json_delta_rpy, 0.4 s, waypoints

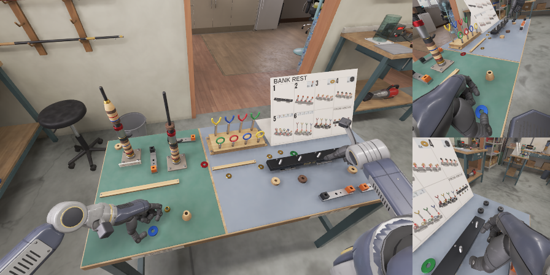R 457 -590 92, 46 7 -88, 15 -99 -1, 36, tips 15 12 125, 15 81 126, 6 44 74, -10 40 66, -21 39 59. L 353 101 33, -34 -33 -88, -71 71 0, 24, tips 16 -20 107, 17 -74 107, 6 -44 74, -10 -40 66, -21 -39 60. Base. Head -12 45. Camera 112 -18 646, 69 -15 -71, -21 -98 0

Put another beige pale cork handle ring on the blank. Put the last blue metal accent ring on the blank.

{"right": {"position": {"x": -33.2, "y": -106.8, "z": -42.1}, "rotation": {"roll": -0.3, "pitch": 0.3, "yaw": -13.5}, "grip": 0.38, "thumb": {"thumb_x": 0.1, "thumb_y": -0.3, "thumb_z": 0.0}, "index": {"index_x": -0.1, "index_y": 0.5, "index_z": 0.0}, "middle": {"middle_x": 0.0, "middle_y": 0.0, "middle_z": 0.1}, "ring": {"ring_x": 0.0, "ring_y": -0.1, "ring_z": 0.0}, "little": {"little_x": 0.3, "little_y": 0.0, "little_z": 0.0}}, "left": {"position": {"x": 0.0, "y": 0.0, "z": -0.2}, "thumb": {"thumb_x": 0.0, "thumb_y": 0.1, "thumb_z": 0.0}, "index": {"index_x": 0.0, "index_y": -0.4, "index_z": -0.2}, "middle": {"middle_x": 0.0, "middle_y": 0.0, "middle_z": 0.1}, "ring": {"ring_x": 0.0, "ring_y": -0.1, "ring_z": 0.1}, "little": {"little_x": 0.4, "little_y": -0.8, "little_z": -0.4}}}
